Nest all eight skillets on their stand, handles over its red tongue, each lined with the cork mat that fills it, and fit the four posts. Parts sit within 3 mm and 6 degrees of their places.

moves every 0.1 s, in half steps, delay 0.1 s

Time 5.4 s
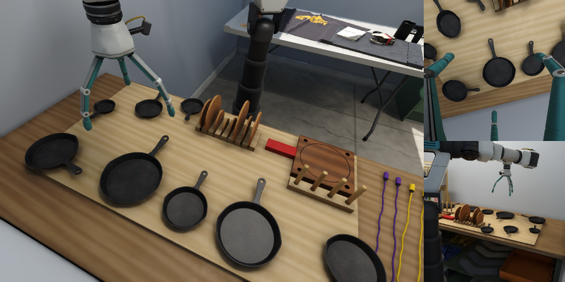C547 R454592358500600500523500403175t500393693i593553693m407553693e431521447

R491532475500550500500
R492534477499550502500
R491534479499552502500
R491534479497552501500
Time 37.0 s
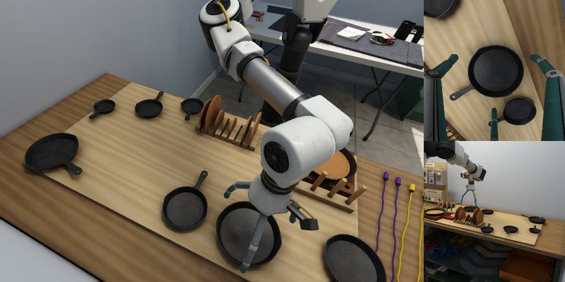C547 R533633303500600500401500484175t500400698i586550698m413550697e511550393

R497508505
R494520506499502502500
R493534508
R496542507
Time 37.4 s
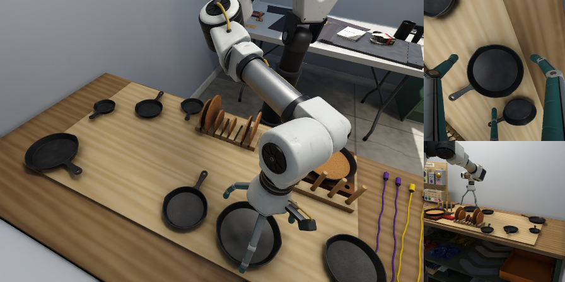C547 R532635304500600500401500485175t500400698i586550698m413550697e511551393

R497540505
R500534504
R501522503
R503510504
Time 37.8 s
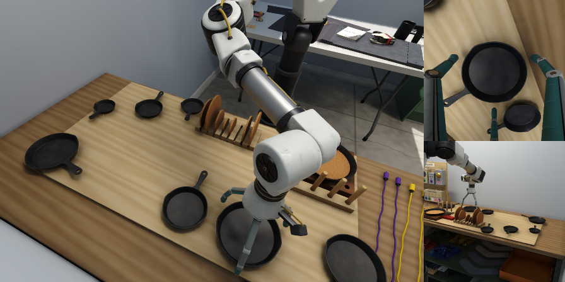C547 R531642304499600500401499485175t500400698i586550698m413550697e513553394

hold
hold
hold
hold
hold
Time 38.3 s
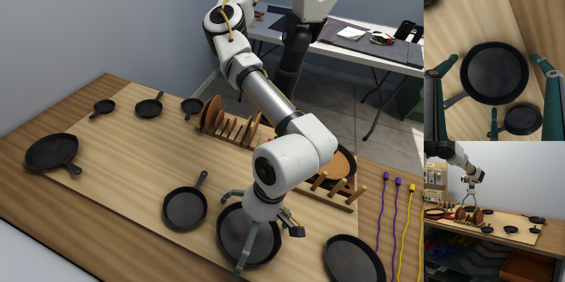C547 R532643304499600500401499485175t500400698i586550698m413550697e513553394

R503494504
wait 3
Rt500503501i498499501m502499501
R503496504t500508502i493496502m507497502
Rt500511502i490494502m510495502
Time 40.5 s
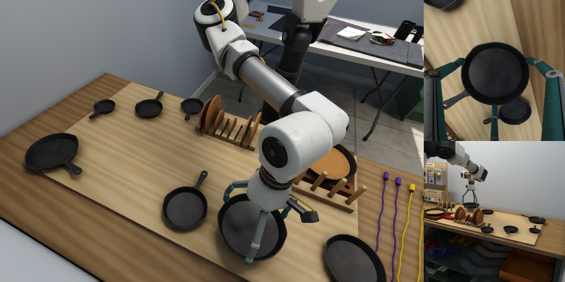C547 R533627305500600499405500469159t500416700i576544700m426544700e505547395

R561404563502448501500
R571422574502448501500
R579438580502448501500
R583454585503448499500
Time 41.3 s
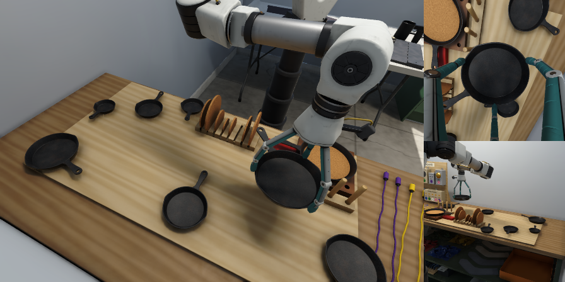C547 R558608330499600499441499419159t500416700i576544700m426544700e497545399

R588484592500450500500i464479504m534481504e505504498
R590488593502450501500e510504494
R591490592503448499500
R591496592503448499500
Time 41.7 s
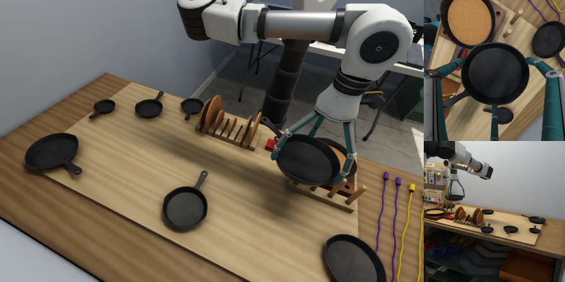C547 R571607343499600499463499407159t500416700i576545700m426544700e499546398

R587504590500448500500
R584520588500450500500
R575534578500452500500t499525503i463480504m533481504
R555544558502458501500
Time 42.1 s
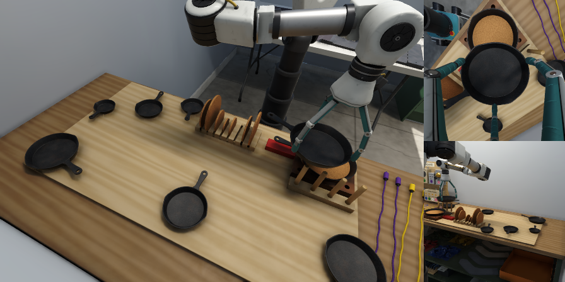C547 R585609357500600499491499400159t500416700i576545699m426544700e504550397

R533544535502468501500
R515532518502480501500t499525503m534482504
Rt499525503
R503502504t499525503
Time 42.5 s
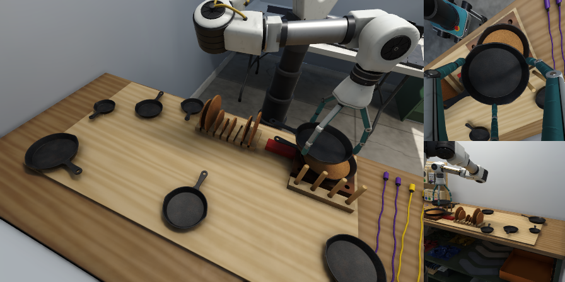C547 R590617362499600500509500400159t500417700i575545699m425544700e506553397

Rt499525503
Rt499524503
Rt499524503
Rt499524503
Rt498525503m534482504
Rt498525503
Rt498525503
Rt498524503
Rt498524503m533483504
R508498502t498524503
R519506503t498524503
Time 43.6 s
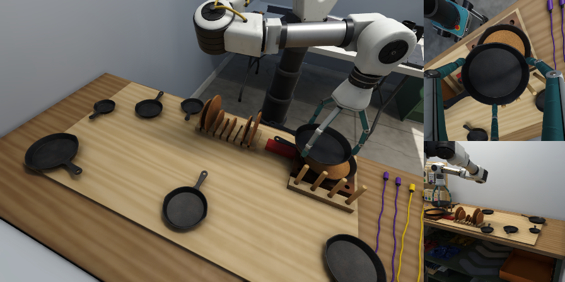C547 R591617362500600500510500400159t500417700i575545699m425544700e507553397

R533518507500498500500t498524503
R545528509t498524503
R554534509t498524503
R556538510t498524503
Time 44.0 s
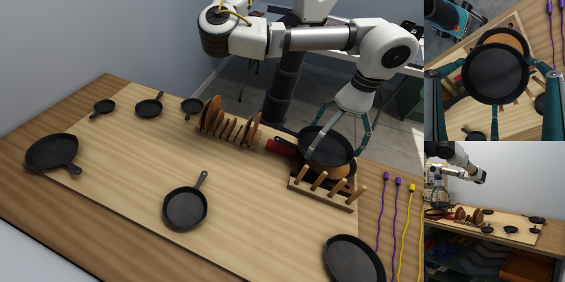C547 R595621363500600500510500401159t500417700i575545699m425544700e512556396

R551540508t498524503e537520495
R539544508500498500500t498524503e528518499
R525542505t498524503e517516503
R513534505t498524503e506514506
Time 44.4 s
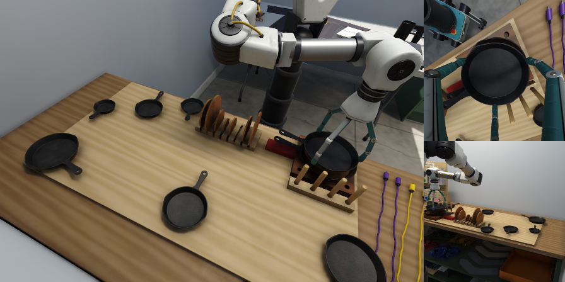C547 R603629364500600500511500401159t500417700i575545699m425544700e518560395

R505522503t498524503m533484504e500510504
Rt498524503e496504503
Rt498524503
Rt498524503
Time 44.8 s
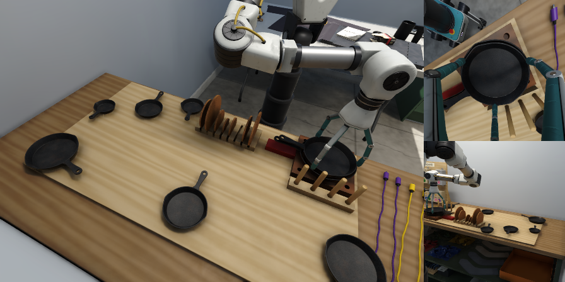C547 R604634364500600500511500401159t500417700i575545699m426545700e518561396

Rt497524503
Rt497524503
R503496504t498518503i472485505m525488504
Rt499506501i491495502m508496502
R503494504t500499500i501500500m499500500
R501490503t500499500i501500500m499500500
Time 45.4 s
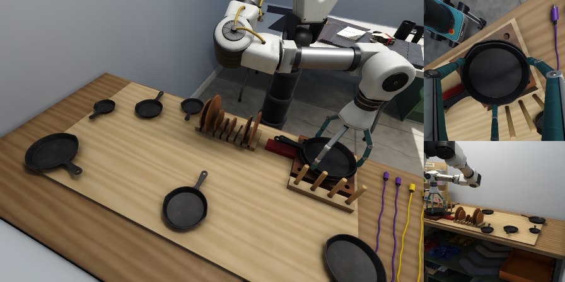C547 R604634364500600500511500401163t500416699i577546699m423546699e518561396

R501486503t500498500i501501500m499501500
R501484503t500498500i501501500m499501500
R501478503t500492500i505502500m495503500
R501462503t500488500i508503499m492504499
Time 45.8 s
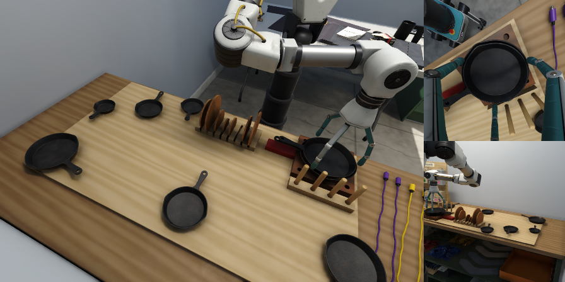C547 R604631364500600500511500401173t500409699i581548699m420548699e518561395

R501446503t500491499i505502499m494502499
R501438503i502500500m498500500
R503438504
R501450503500500500500
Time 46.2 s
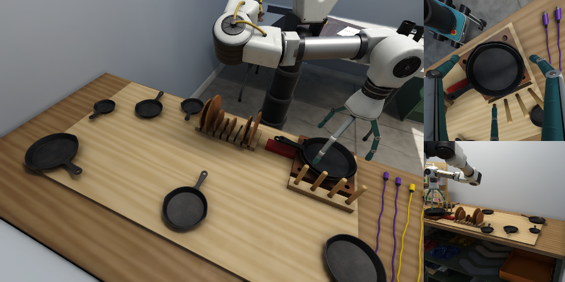C547 R604623364500600500511500401175t500402699i585549699m416549699e518558394

R501466503
R502480501
hold
hold
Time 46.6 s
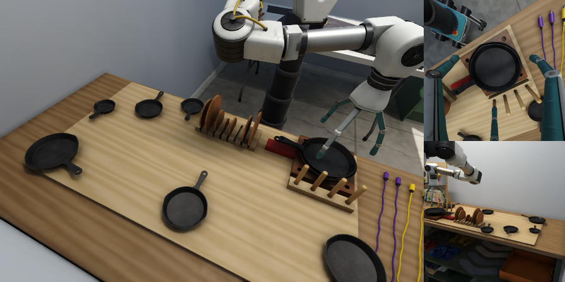C547 R604619364500600500511500401175t500402699i585549699m416549699e518556393

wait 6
R501498503
hold
hold
R490492506t500504501i495497501m505497501
R477482512t500509501i491495501m509494501
R456468521500502500500t500512500i490494500m510494500
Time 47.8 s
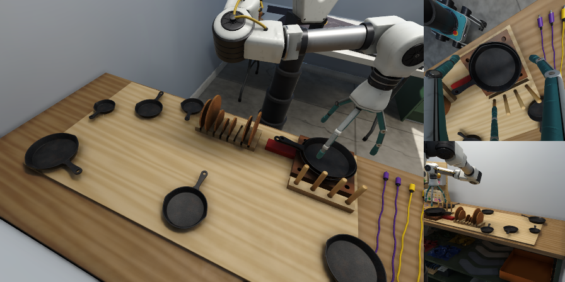C547 R603618364500600500511500401175t500405699i581547699m419547700e516556393

R439456528t500512500i490494500m509494500
R429448534500502500500t500512500i490494500m509495500e423466524
R426446534500502500500t500513500i490494500m510494500
R437452531t500512500i490494500m510495500
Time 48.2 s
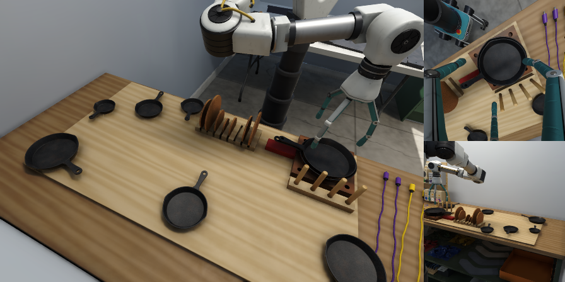C547 R594612368501600500510500401142t500422699i567539700m432539700e505551397

R452462524t500512500i490494500m509495500
R472476514t500513500i490494500m510494500
Rt500512500i490494500m510494500
Rt500512500i490494500m510494500
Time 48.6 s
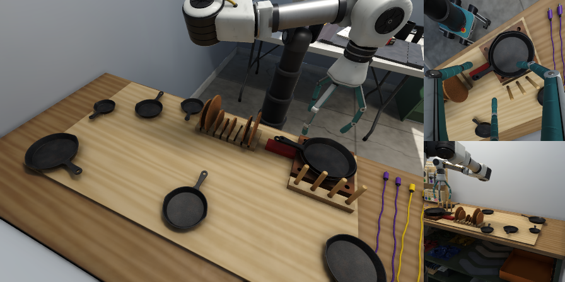C547 R586606371501600500510500400111t500440699i554531699m445531700e499548399

Rt500512500i489494500m510494500
Rt500512500i489494500m510494500
R503498504t500512500i489494500m510494500
Rt500512500i490494500m510494500
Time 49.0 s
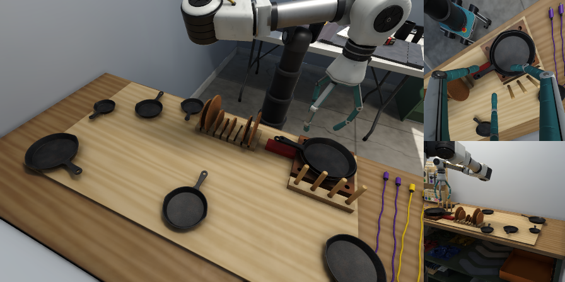C547 R585606371500600500510500400079t500456699i540523699m458524700e499548399

Rt500512500i490494500m511494500
Rt500512500i490494500m511494500 B498498500
Rt500512500i489494500m511494500 B493492500
Rt500505500i491495500m510494500 B487483500
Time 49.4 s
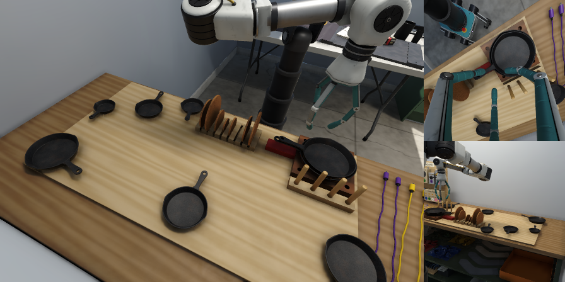C547 R585606372500600500510500400044t500474699i525515700m474515700e498548400

Rt500503500i495498500m505497500 B480473500
Rt500502499i498499499m502499499 B474465500
Rt500507499i493496498m506496498 B469458500
Rt500499500i500499500m501500500 B465453500
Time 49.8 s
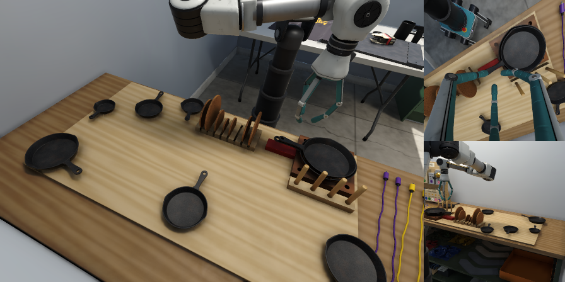C547 R572606379500600500510500400033t500478699i520512699m479512699e481548408

Rt500502499i496497499m505497499 B462450500
Rt500497501i503501501m498501501 B460448499
B460447499
B460447500
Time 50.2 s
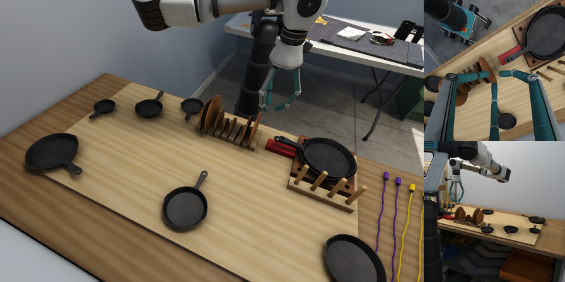C547 R545606390500600500509500400029t500478699i518510699m482510699e456548420

B461449500
B463452499
B468457499
B473463500
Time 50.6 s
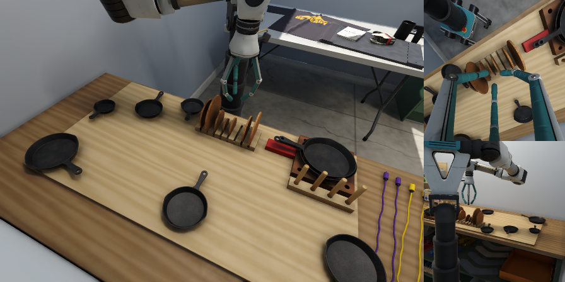C547 R518606403501600500509500400032t500477700i520511699m481511699e433548431

B478470500
B483479500
B490488500
hold
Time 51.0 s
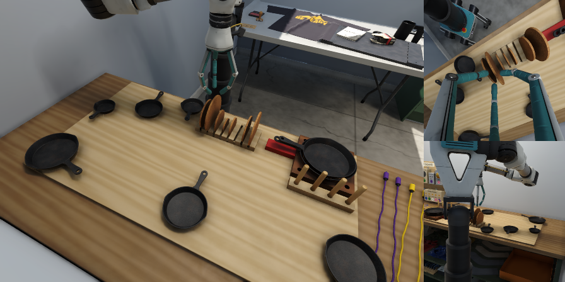C547 R507606409501600500509500400032t500477700i520511699m481511699e423548436

hold
hold
hold
hold
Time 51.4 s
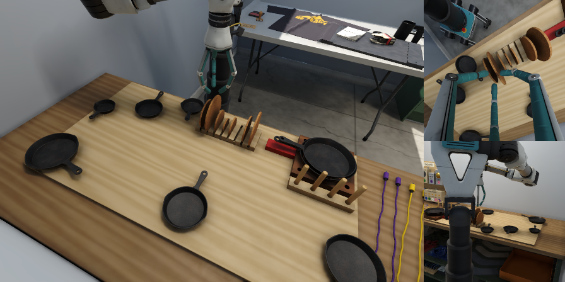C547 R509606409500600500509500400032t500477700i520511699m481511699e423548436

hold
hold
hold
hold
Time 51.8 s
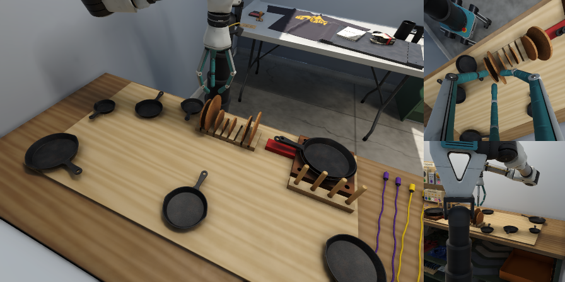C547 R507606409500600500509500400032t500477700i520511699m481511699e421548436

hold
R504508497t500504500i497499500m503498500
R502520492t500504499i496498499m504498499
R503536490t500511497i487493496m514492496
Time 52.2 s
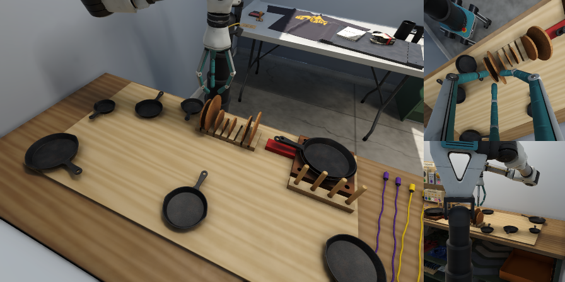C547 R508607408500600500509500400026t500480699i517510699m483510699e422549436

R505544491t500501500i500500501m501500500
R505542496t500506499i493496498m507496498
R503534499t500496502i504503502m494503502
R502522501
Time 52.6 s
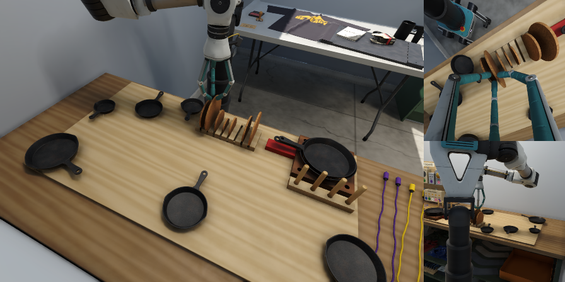C547 R508614407500600500509500400013t500486698i511506698m490506698e423551437

R501510503t500496501m495503502
hold
hold
R501498503
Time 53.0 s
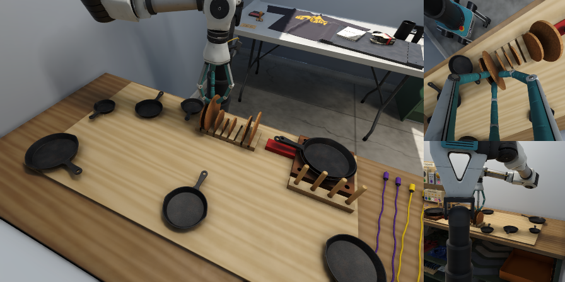C547 R508616407500600500509500400023t500482699i515509699m484509699e422552438

hold
hold
hold
R499498502
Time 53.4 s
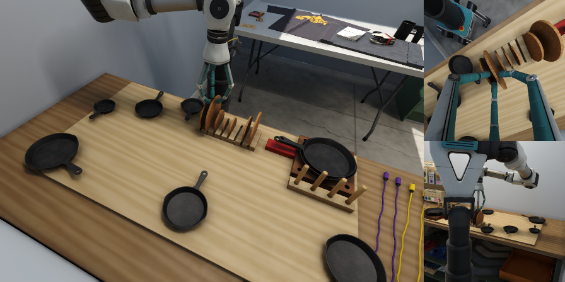C547 R508616407500600500509500400023t500482699i515509699m484509700e422552438

hold
hold
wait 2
Rt500505500i496498500m504498500
R503496502
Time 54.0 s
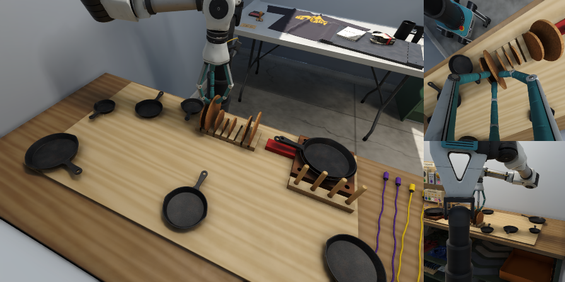C547 R508616407500600500509500400021t500483699i514509699m485508700e422552438

Rt500505500i496497500m504497500
Rt500505500i496497500m504497500
Rt500505500m504498500
Rt500505500i496498500m505498500
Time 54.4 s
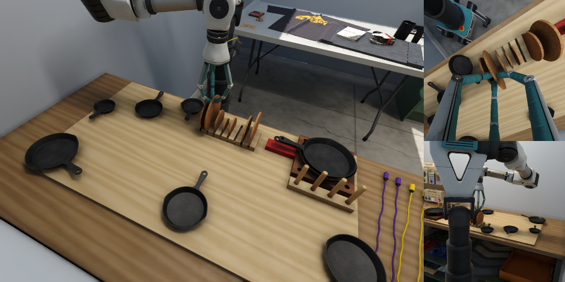C547 R508616407500600500509500400009t500489700i510506700m490505700e422552438

Rt500499500i500500499m505498500
Rm505497500
R502496501t500501499i498499499m502499499
R502490501t500509497i490494497m508496496
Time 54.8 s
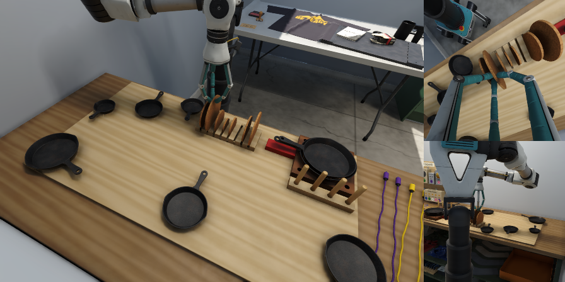C547 R508616406500600500509500400007t500489700i511506699m494503700e422552438

R501474503t500515495i482490493m515492492
R503454504t500517494i477487490m520489490
R503424502t500515494
R507400499m519490491e501442473
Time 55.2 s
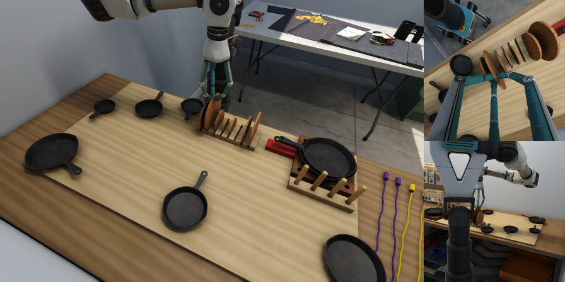C547 R508610406501600500509500400001t500495698i509506699m496501698e422550437

R519380495i479487490e508418461
R535374487498500499500e515400453
R558384477496500491500e527414455
R579402468491500483500e534444464
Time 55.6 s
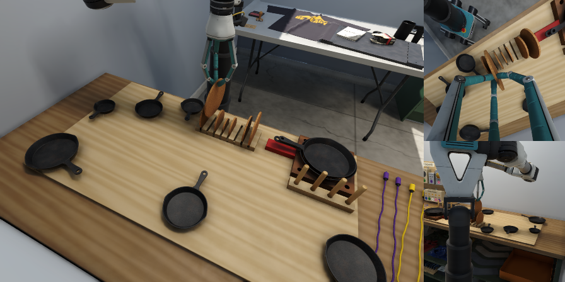C547 R511593405501600499509499400001t500495698i509506699m495501698e425536430

R600428460490500476500e544476470
R615454454488500473500e551498474
R622480449488500473500
R625498448486500472500
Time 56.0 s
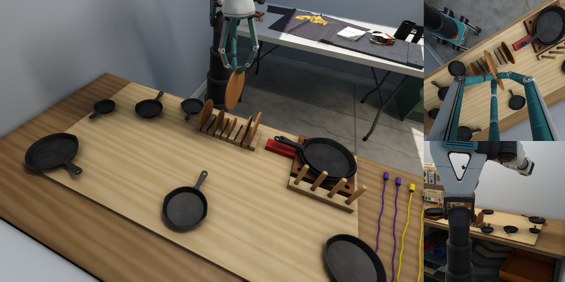C547 R528582397513599494509493401001t500495698i509506699m495501698e434534424

R625512448486500472500
R625518448484500471500e561552493
R625522448486500472500
R623522447486500472500
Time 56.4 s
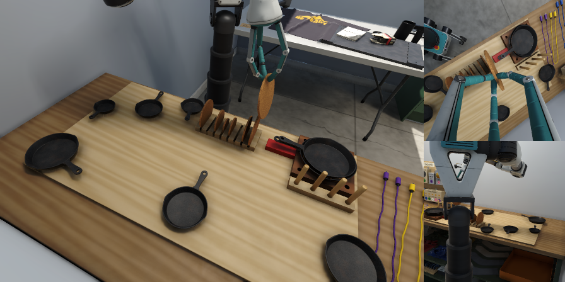C547 R551584387530594486507483402001t500495698i509506699m495501698e445540422

R623522447486500472500
R622524449486500472500
R622528449484500471500
R622536449486500472500
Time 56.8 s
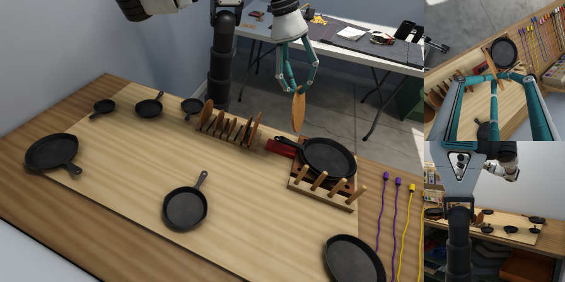C547 R572588377544588480504476403001t500495698i509506699m495501698e457547421

R619546450487500470500
R614556451487500470500e562552516
R599574457489500475500e556554522
R583586466490500481500e551552524
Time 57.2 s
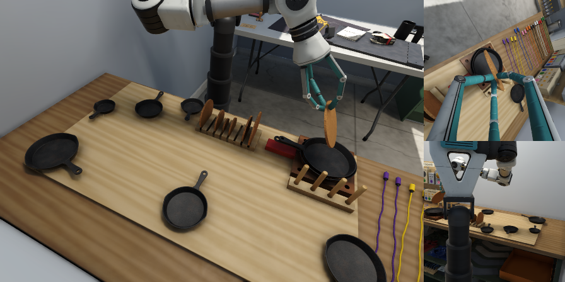C547 R589595369555579475500470405001t500495698i509506699m495501698e468555424

R555586480493500487500e538546523
R531574490
R513546498
R504524500
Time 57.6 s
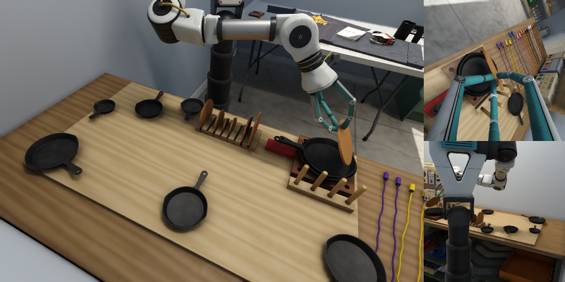C547 R598608365561575473498467406001t500495698i509506699m495501698e473562427

hold
R501502503
hold
hold
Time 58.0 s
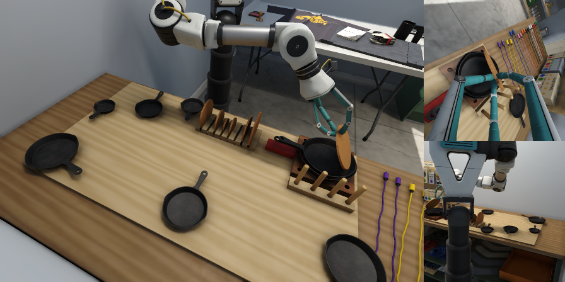C547 R598610365561574473498467406001t500495698i509506699m495501698e473562427

hold
R503502502496498503500
R506506501494494503500
R509514500491490504500
R509518500491488504500
R507522499492492502500
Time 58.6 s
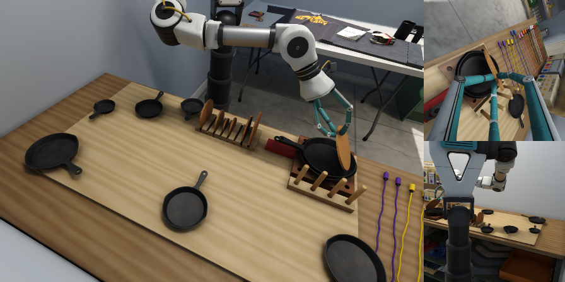C547 R599611365561575472502464407001t500495698i509506699m495501698e474562427

R504522500
hold
hold
hold
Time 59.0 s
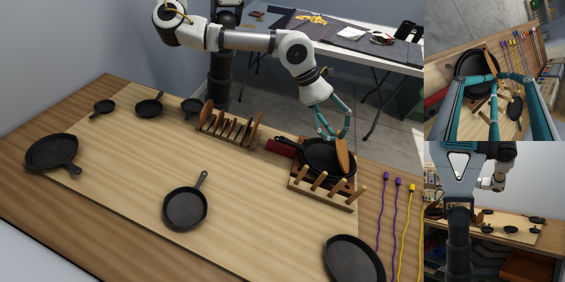C547 R600615364561574472505461408001t500495698i509506699m495501698e474563428

R501500503
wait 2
R500500504503502499500t500507498i490493496m510495496
R497502505505504498500t500501500i500500501m500500501
R493506508508508498500t500499500i501500500m499500500
